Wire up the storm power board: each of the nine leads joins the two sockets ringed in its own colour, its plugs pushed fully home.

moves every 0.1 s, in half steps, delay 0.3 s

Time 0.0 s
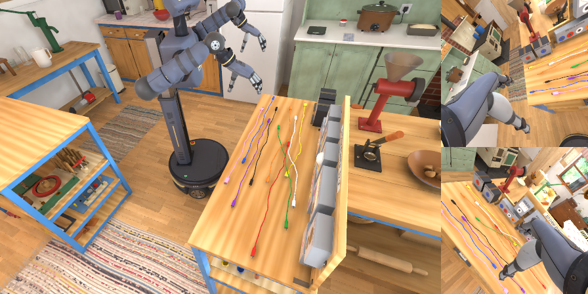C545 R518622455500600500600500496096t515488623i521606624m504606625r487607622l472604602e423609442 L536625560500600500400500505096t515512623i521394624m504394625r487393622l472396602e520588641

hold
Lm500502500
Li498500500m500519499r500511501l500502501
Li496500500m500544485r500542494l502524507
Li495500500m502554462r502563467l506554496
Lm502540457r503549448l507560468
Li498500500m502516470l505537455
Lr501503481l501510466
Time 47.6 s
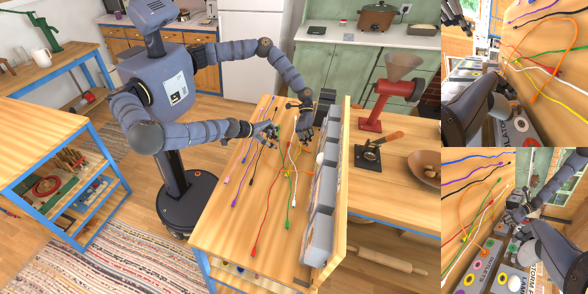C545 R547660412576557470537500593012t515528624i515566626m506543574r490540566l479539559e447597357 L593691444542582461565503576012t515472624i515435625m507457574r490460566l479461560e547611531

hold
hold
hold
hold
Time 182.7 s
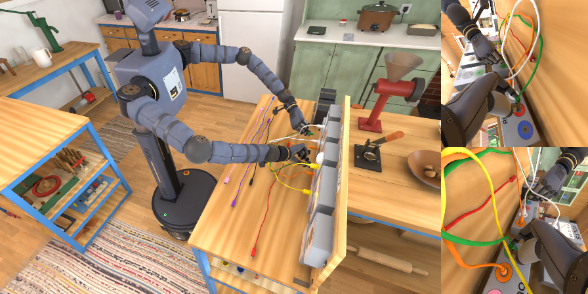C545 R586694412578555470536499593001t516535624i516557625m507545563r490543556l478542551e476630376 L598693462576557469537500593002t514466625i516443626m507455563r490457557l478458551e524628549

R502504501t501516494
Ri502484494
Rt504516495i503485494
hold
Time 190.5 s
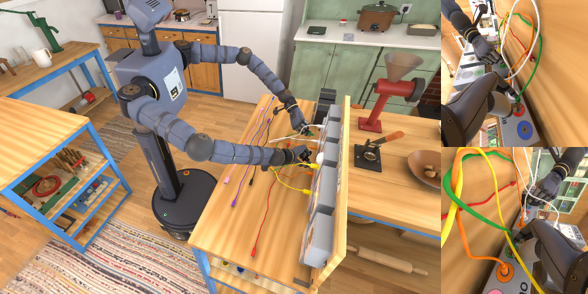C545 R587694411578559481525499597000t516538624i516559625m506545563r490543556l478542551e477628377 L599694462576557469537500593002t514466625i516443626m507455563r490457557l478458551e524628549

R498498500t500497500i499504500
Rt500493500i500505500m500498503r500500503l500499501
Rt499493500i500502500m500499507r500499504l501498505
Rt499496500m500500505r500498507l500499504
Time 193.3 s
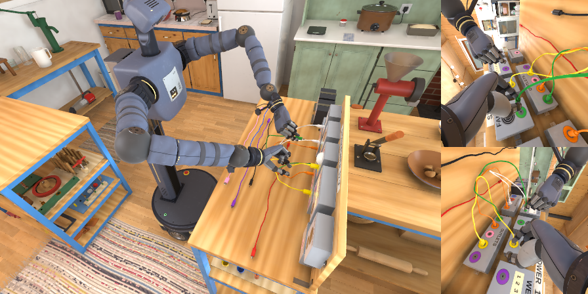C545 R555663379576557470537500593012t515528624i515565625m506544574r490540566l479539560e441597351 L571662420576557470537500593002t515466624i516443626m507455564r490457556l478458551e524595526

R515504493 L515502493
hold
R500498502
hold
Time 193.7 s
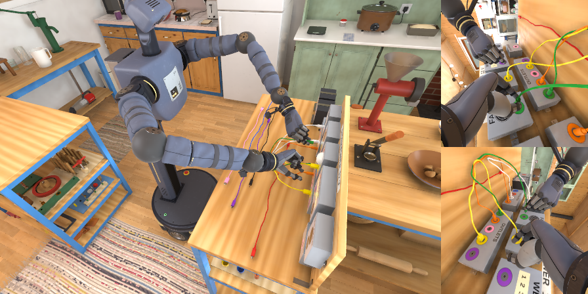C545 R564665376576557470537500593012t515528624i515565625m506544574r490540566l479539560e449601354 L581665417576557469538500593002t514466625i516443626m507455564r490457556l478458551e524599518

hold
L500500498
R500500498
R500500498
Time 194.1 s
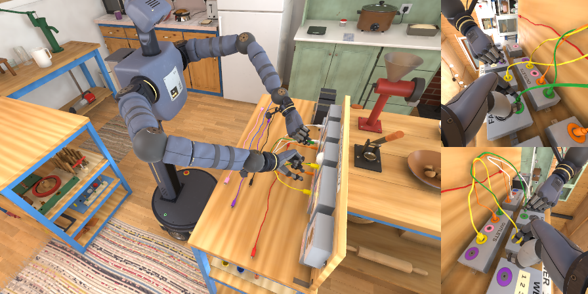C545 R564665376576557470537500593012t515528624i515565625m506544574r490540566l479539560e450601354 L581665417576557469537500593002t514466625i516443626m507455564r490457556l478458551e524600518

hold
hold
L509500496501496504500
L518500490502492508500
L520496489
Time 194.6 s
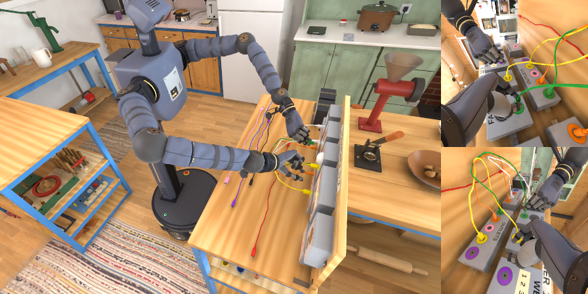C545 R564665375576557470537500593012t515528624i515565625m506544574r490540566l479539560e450601354 L581665417576557469537500593002t514466625i516443626m507455564r490457556l478458551e523600517

L515496493
L513498495
L511500495
L512500497
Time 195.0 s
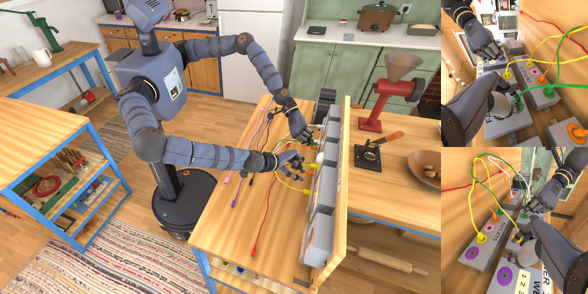C545 R564665375576557470537500593012t515528624i515565625m506544574r490540566l479539560e450601354 L584665415575560472534500594002t514466625i516443626m507455564r490457556l478458551e522598512

L514500499
Lt501489497i501511496
L511500502t500487496i501513495
Lt500485495i502515494m500500499
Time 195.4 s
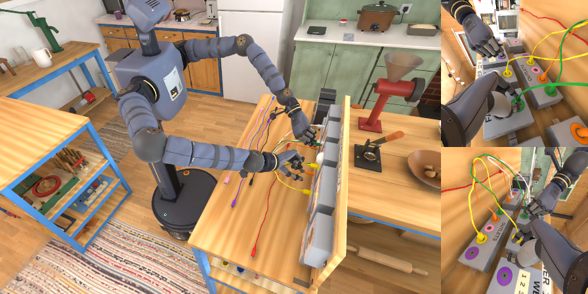C545 R564665375576557470537500593012t515528624i515565625m506544574r490540566l479539560e450601354 L586665414575560472534501594002t515466625i517443626m507455564r490457556l478458551e521599510

Lt501483495i503516494
Lt501481493i503517493
hold
L506502501t501482494
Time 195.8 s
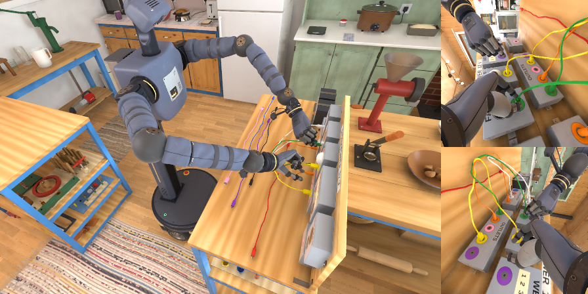C545 R564665375576557470537500593012t515528624i515565625m506544574r490540566l479539560e450601354 L587665414575560472535501594001t515466625i516444626m507455563r490457556l478458551e521600509

L506504501
L506506501
Lt501483494i503516494
hold
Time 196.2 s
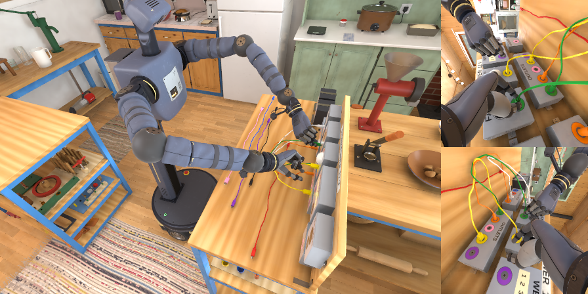C545 R564665375576557470537500593012t515528624i515565625m506544574r490540566l479539560e450601354 L587665414575560472534501594001t515465625i516444626m507455563r490457556l478458551e521600509

L504502501
hold
Li502516494
Lt500488496i501511496
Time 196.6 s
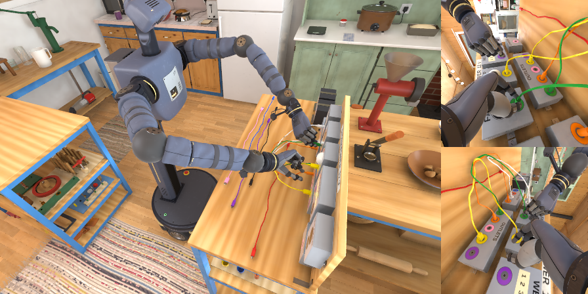C545 R564665375576557470537500593012t515528624i515565625m506544574r490540566l479539560e450601354 L587665414575560472534501594001t515466625i517444626m507455563r490457556l478458551e521600509

Lt500497499i500503499
Lt500501500i500499500
Lt500502500i500498500
Lt500503500i500497500
Lt500504500i500495500m500500501r500500501
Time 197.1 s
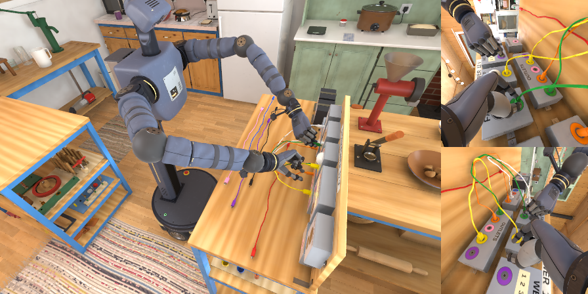C545 R564665375576557470537500593012t515528624i515565625m506544574r490540566l479539560e450601354 L587666414575560472534501594002t514466625i516443626m507455563r490457556l478458551e521600509

L500500500t500505500i499492500m500500502r500500503l500500503
Li499494500m500501507r500500504l501502505
Lt500501500m500501505r500502506l500501503
Lt501500500m500502505r500501504l501502504
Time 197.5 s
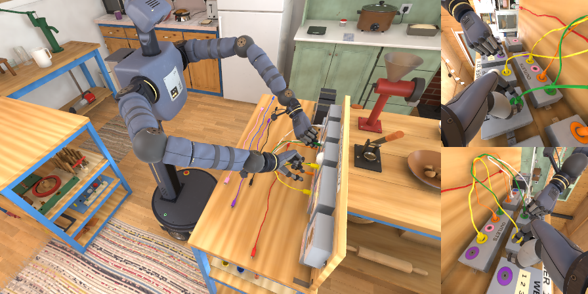C545 R564665375576557470537500593012t515528624i515565625m506544574r490540566l479539560e450601354 L587666414575560472534501594007t514469625i516439626m507455563r490457556l478458551e521600509

Li500501500m499501504
Lr500500502l501501503
L498500500m500500502
L496502501499502496500m500499502l500500502
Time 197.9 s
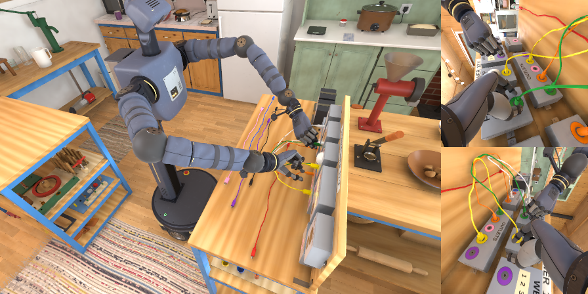C545 R564665375576557470537500593012t515528624i515565625m506544574r490540566l479539560e450601354 L587666414575560472534500594013t514472625i515433626m507457569r490459562l478460556e521600509

L495504503498504492500r500501501l500500501
L495506505496506491500m500499502
L497502505495506489500r500501501
hold
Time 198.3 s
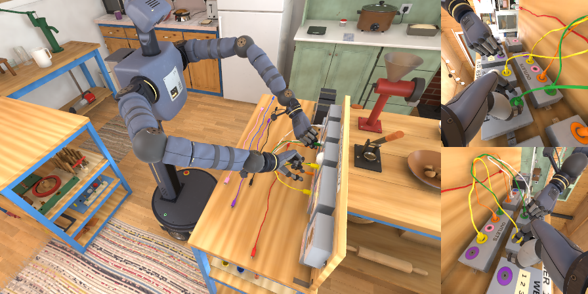C545 R564665375576557470537500593012t515528624i515565625m506544574r490540566l479539560e450601354 L587666414575559472535500594012t515472625i515434626m506457572r490459564l479461559e522601510

L499500502
hold
hold
L500498502500504500500t500494500i500507500
